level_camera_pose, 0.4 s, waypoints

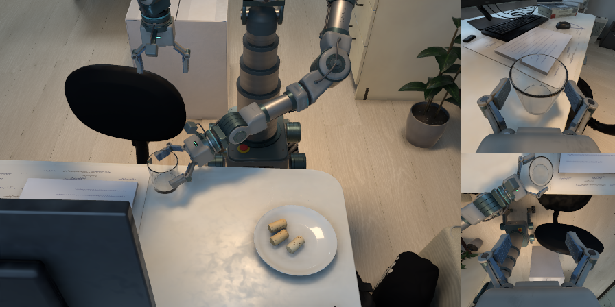R -164 679 931, 0 100 0, -100 0 -1, 96. L -179 916 817, -85 31 -42, -44 0 90, 96. Camera 1700, 0 72 69, 100 0 0
R459670483500600500400500499096 L455729454415531458456500590096

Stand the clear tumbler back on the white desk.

L470720462415531458456500590096
